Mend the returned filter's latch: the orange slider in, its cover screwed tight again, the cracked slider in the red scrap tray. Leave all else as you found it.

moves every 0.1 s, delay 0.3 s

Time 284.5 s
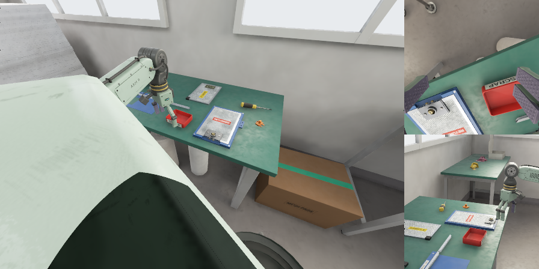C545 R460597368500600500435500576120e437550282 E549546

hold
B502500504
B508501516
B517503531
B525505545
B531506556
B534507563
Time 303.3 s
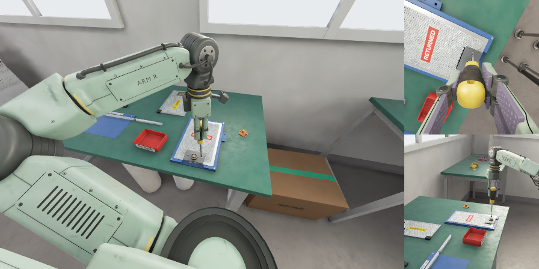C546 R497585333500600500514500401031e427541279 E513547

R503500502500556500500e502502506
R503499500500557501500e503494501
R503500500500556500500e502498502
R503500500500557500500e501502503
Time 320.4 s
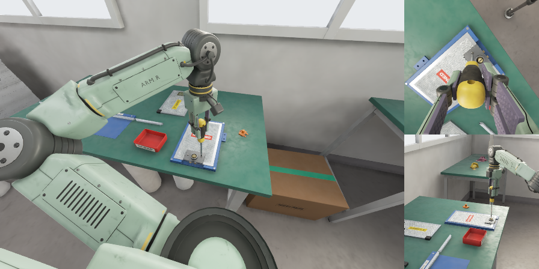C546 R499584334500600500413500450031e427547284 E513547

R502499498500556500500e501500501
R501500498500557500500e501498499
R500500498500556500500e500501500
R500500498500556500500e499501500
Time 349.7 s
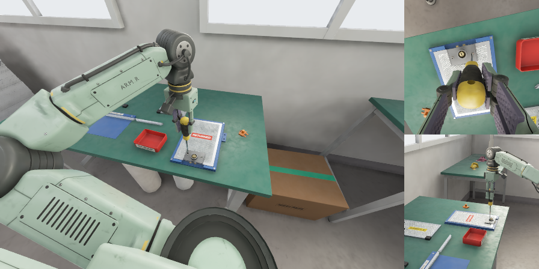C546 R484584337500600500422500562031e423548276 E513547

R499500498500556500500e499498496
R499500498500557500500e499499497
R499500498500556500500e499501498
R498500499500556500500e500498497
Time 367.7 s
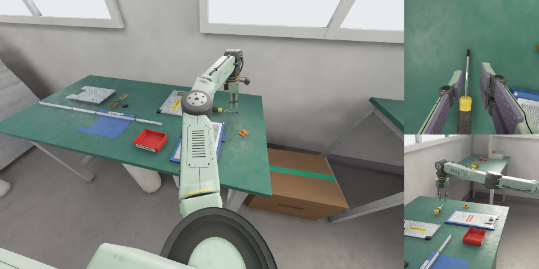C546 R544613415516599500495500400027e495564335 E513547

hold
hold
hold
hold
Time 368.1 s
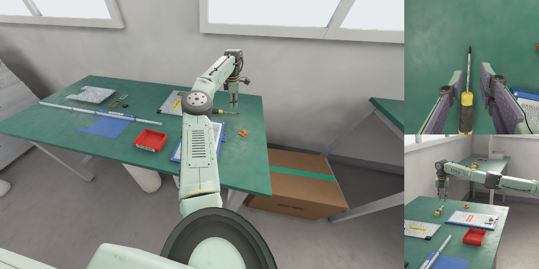C546 R544613415516599500495500400027e495564335 E513547

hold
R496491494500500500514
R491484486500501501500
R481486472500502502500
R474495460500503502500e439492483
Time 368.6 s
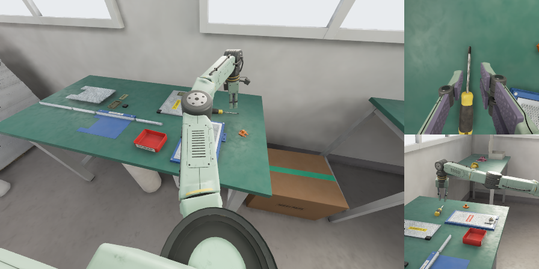C546 R544612415516599499495500400027e494563335 E513547

R468499452500503502500e436491478
R466500448500504503500e440494474
R466500448500504503500e446494471
R466501448499503502500e451495469
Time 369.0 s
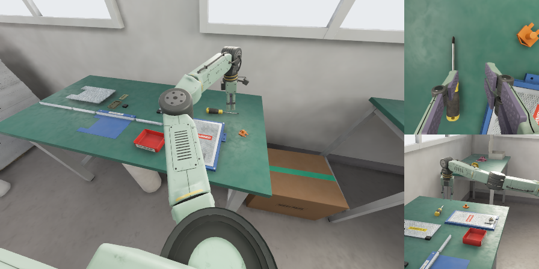C546 R535608401513599500492501400041e470559328 E513547

R466501448498503502500e456496467
R466501448499504503500e459495464
R466501449499504503500
R466500448499504503500
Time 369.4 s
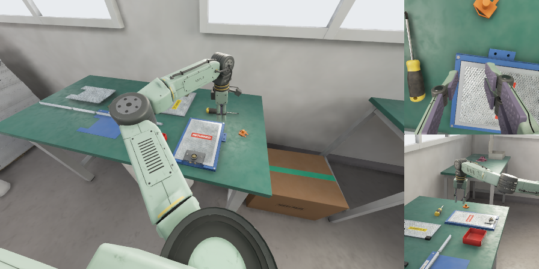C546 R520608378509600501487502401041e447557314 E513547

R466500448498504503500e467497457
R466501449498504503500
R468503451499504503500
R471505456499503503500
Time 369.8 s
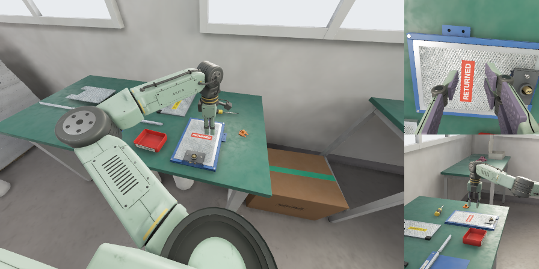C546 R505608356505600501481502402041e431556296 E513547

R480511469499502502500
R489518484
R496515495e497503494
Re501498500
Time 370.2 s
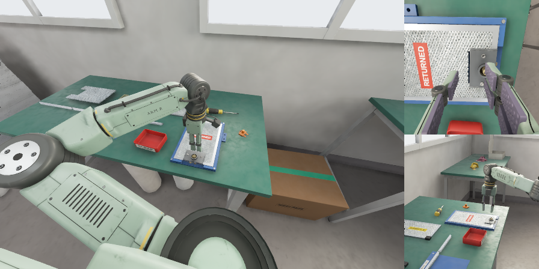C546 R492610335500600501476501403041e421558278 E513547

hold
hold
R499509501
R499516501
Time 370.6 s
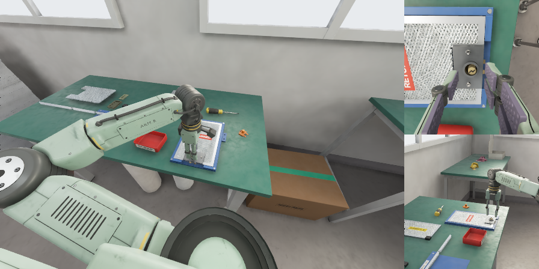C546 R491615333500600500476500403041e420559277 E513547

R500518501
R500515500
R500509500
hold
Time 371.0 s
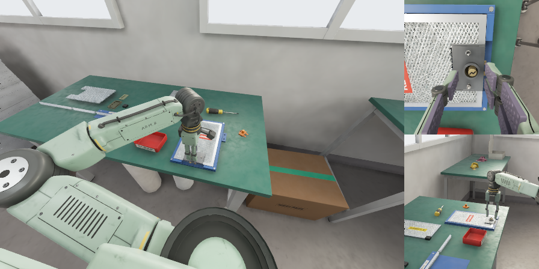C546 R490618333500600500476500403041e420561277 E513547

hold
R500499500500500500482
hold
hold
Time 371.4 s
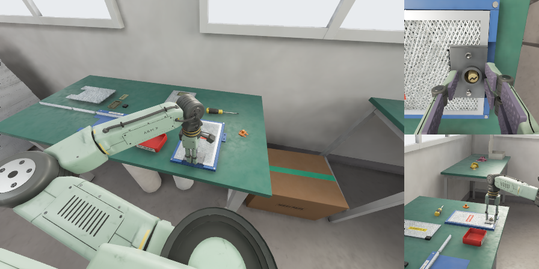C546 R490623333500600500476500403041e419563277 E513547

hold
hold
hold
hold
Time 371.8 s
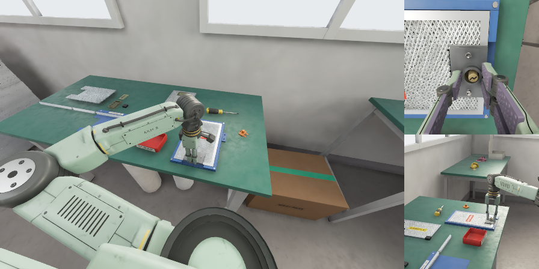C546 R490622333500600500476500403030e419563277 E513547

R500500500500500500490
hold
hold
hold
hold
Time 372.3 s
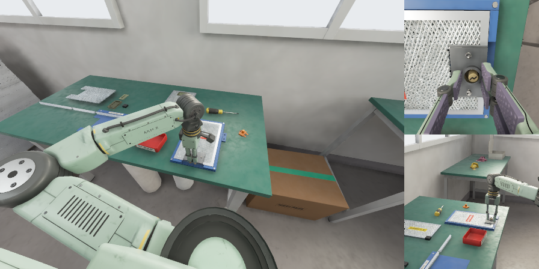C546 R490622333500600500476500403029e419563277 E513547

hold
R500499500
R500498500
R500496500
R500495500
R500495500
R500496500
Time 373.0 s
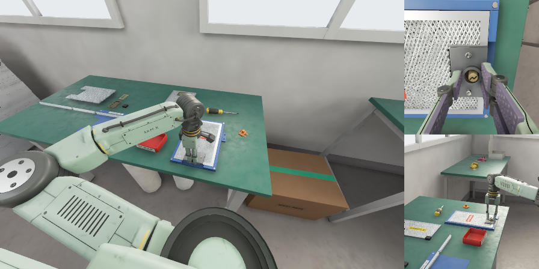C546 R490622333500600500476500403029e419563277 E513547

hold
hold
hold
R501490501
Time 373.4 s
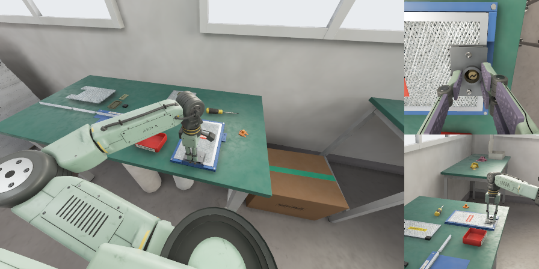C546 R490620333500600500476500403029e420562277 E513547

R502481506
R505485521
R508495535e514495529
R510503540e516497532
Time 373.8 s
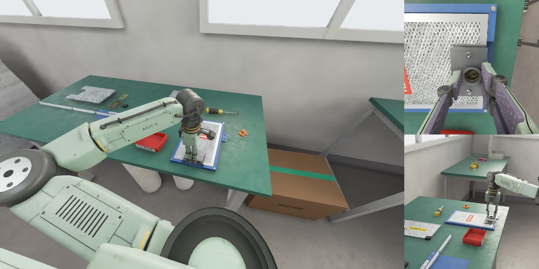C546 R491616334500600500476500403029e420560278 E513547

R509506537e515502529
R506512523e509506518
R503517510e503509508
R501512503e500506502
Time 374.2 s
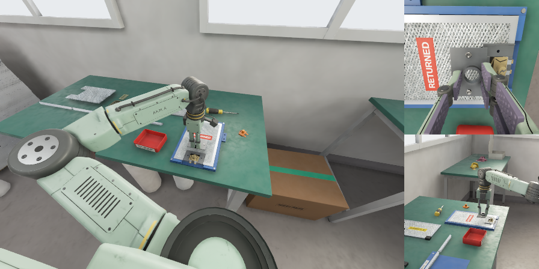C546 R495616350500600499476499403029e427560291 E513547

hold
hold
hold
R500500500
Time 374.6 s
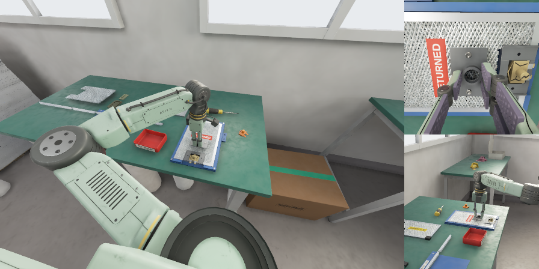C546 R495621353500600500476500403029e428562293 E513547

R500502500
R500504500
R500505500
R500505499
hold
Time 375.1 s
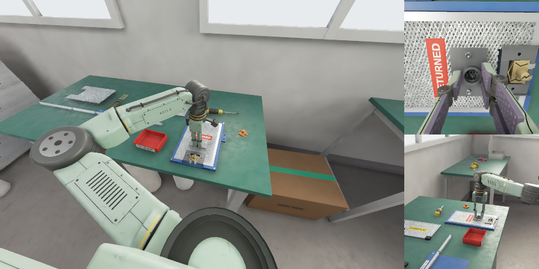C546 R495621353500600500476500403029e427562293 E513547

hold
hold
R500500500500500500512
hold
hold
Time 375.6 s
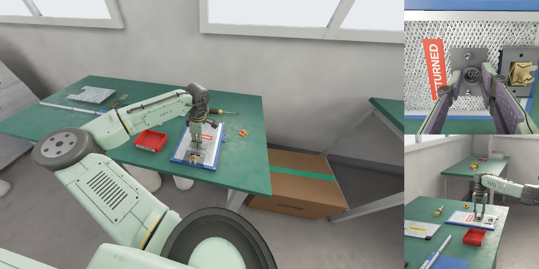C546 R495623353500600500476500403029e427563293 E513547

hold
hold
hold
hold
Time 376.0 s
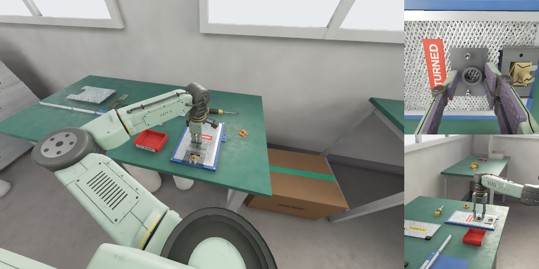C546 R495623353500600500476500403042e427563293 E513547

hold
R500491500
R499483498500500500488
R497480489
R494483477e492489481
R491489465e487492471
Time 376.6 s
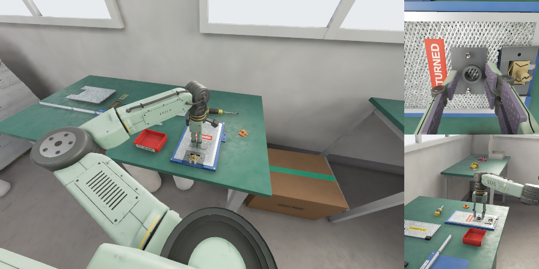C546 R495619352500600500476500403041e427562292 E513547

R490497458e485499467
R492503467e487504473
R495506480e493504484
R498505490e497503493
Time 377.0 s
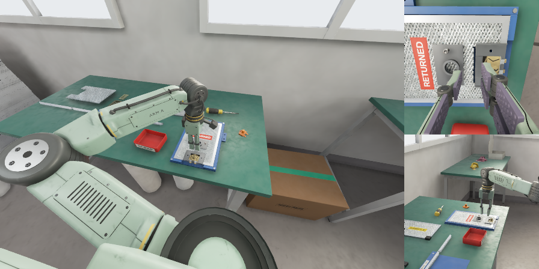C546 R492614338500600501476501403030e422559281 E513547

Re500500499
hold
hold
R500507500
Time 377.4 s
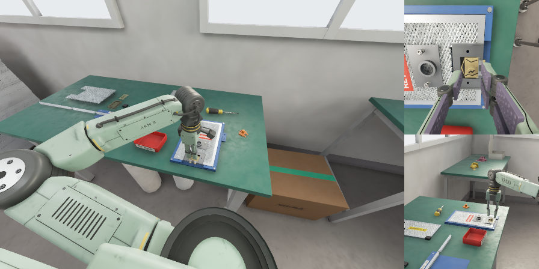C546 R490616333500600500476500403030e420560276 E513547

R501513500
R501515500
R500514500
R500508500
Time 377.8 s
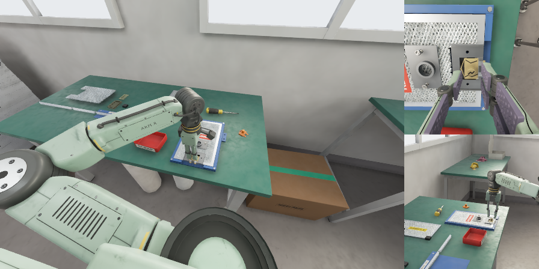C546 R490619333500600500476500403030e420561277 E513547

hold
R500500500
R500500500500500500480
hold
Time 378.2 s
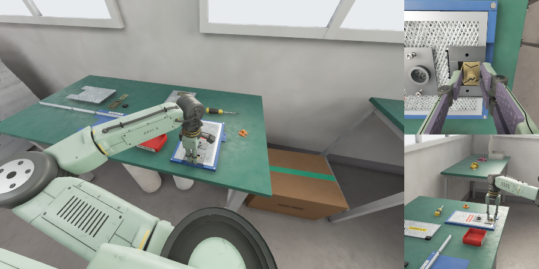C546 R490623333500600500476500403029e419563277 E513547

hold
hold
hold
R500500500500500500495
hold
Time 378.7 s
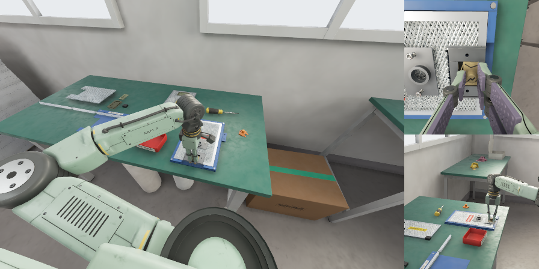C546 R490623333500600500476500403014e419563277 E513547

hold
R500493500
R499485500
R496475502
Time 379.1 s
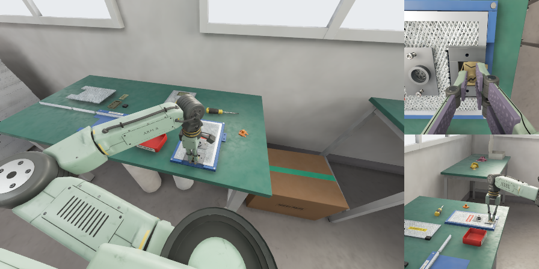C546 R490623333500600500476500403012e419563277 E513547

R489469505e501486494
R471477514e498492488
R454491522e494503484
R446499526e494508486
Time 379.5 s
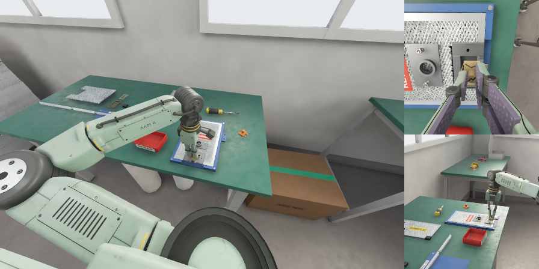C546 R489614333500600500476500403012e420561276 E513547

R444501527e496506490
R445501526e498505495
R445500526e499504499
R445500526e500504503
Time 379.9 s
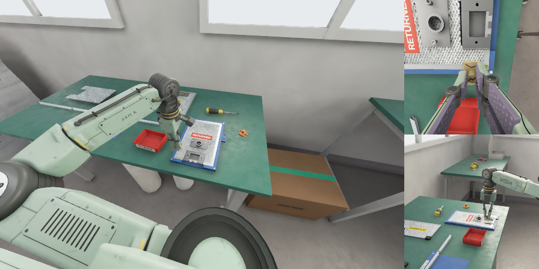C546 R466610345501600499476500403012e417561270 E513547

R447501525e501504506
R462507518e501504506
R475511512
R489508506
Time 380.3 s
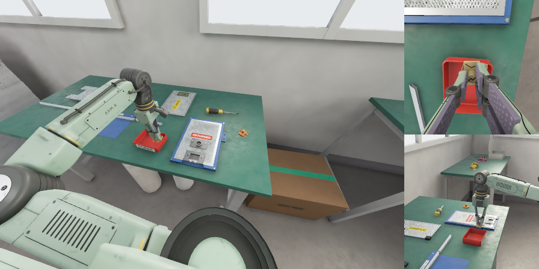C546 R443610356501600499476500403012e417563270 E513547

R497503502
hold
hold
R500507500
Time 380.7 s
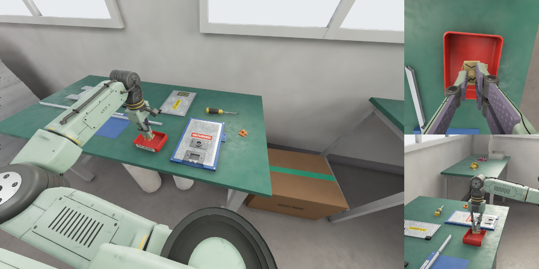C546 R436613359500600500476500403012e417565271 E513547

R499513500
R500516500
R500517500
R500516500
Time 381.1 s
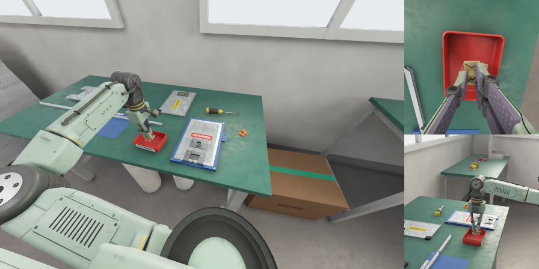C546 R436615359500600500476500403012e417565271 E513547

R500514500
R500509500
hold
hold
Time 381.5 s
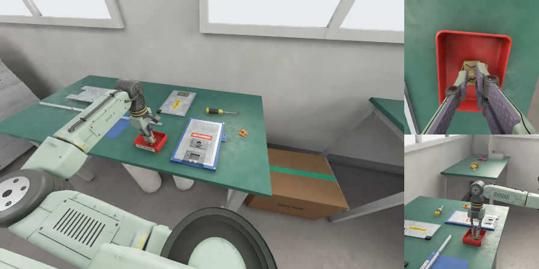C546 R436623359500600500476500403012e416570271 E513547

hold
R500499500500500500517
hold
R500500500
hold
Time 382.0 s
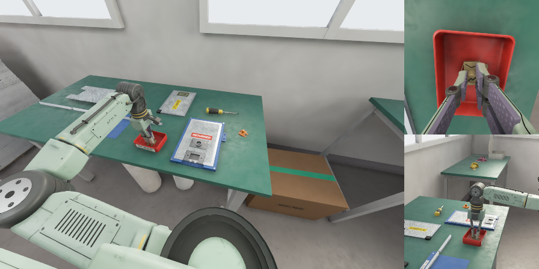C546 R436624359500600500476500403012e416571271 E513547

hold
hold
hold
hold
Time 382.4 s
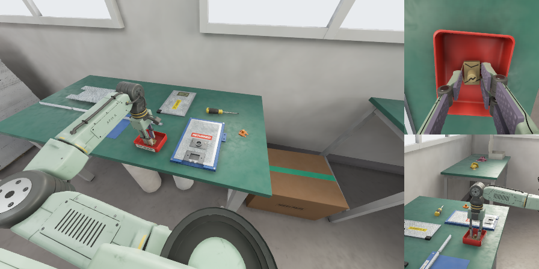C546 R436624359500600500476500403029e416571271 E513547

R500487500e501490500
R504474501500502500507e502484501
R520470503500511500500e505483510
R539476506500520500500e507488517
R553486507500526500500e509494523
R560495508500530500500e511498528
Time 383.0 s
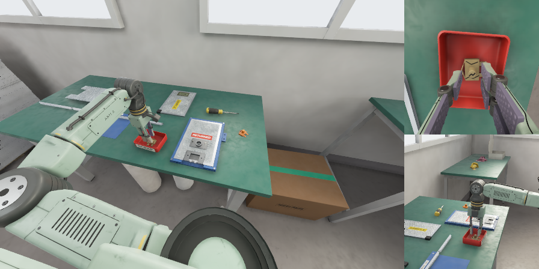C546 R438616359500600500472500404032e417566273 E513547

R560499508500531500500e513501531
R562500508499531500500e516501534
R561500508499530500500e519500535
R560499508500531499500e521498534
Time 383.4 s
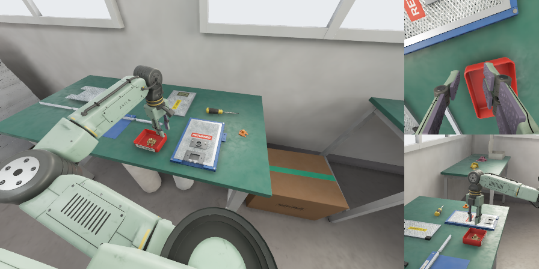C546 R461611362500600500436500423036e422564284 E513547

R559499508500531499500
R560500508500530500500
R562500509500531499500
R562499509500531499500e534501535
